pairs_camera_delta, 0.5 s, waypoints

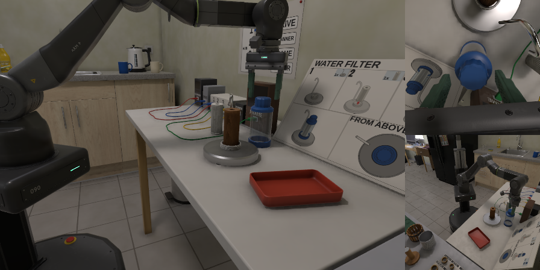R 186 -123 718, 0 95 31, -86 -16 48, 68. Camera 1033, 1 -95 -31

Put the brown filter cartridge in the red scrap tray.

position x=-27 y=-30 z=-31 rotation rx=+8.1 ry=+47.5 rz=+7.0 grip=-6
